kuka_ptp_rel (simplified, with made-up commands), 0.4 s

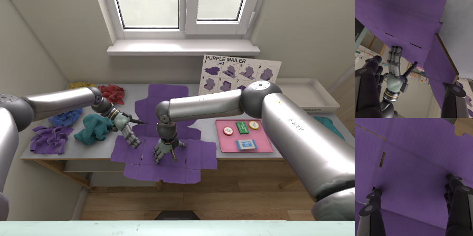R joints 78 3 -109 85 -69 -13 59, 454 38 781, 5 -1 -100, -41 91 -3, 126, tips 0 -79 144, 23 73 146, 0 74 147, -23 75 146. L joints 77 36 -116 59 -45 64 -59, 530 176 839, -32 -78 -54, 94 -20 -26, 126, tips 0 75 145, 23 -74 147, 0 -74 147, -23 -74 147. Torso joints 761. Base. Head 0 52. Camera 128 2 1481, 61 0 -79, 0 -100 0

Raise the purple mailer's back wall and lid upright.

R: PTP_REL {A1 -0.10, A2 1.56, A3 -0.07, A4 2.94, A5 1.72, A6 -2.98, A7 0.79}
R: GRIP(119.7)
R: SET_thumb({thumb_x 0.0, thumb_y 2.3, thumb_z 0.8})
L: PTP_REL {A1 3.43, A2 1.36, A3 -5.73, A4 3.85, A5 1.47, A6 3.96, A7 -9.08}
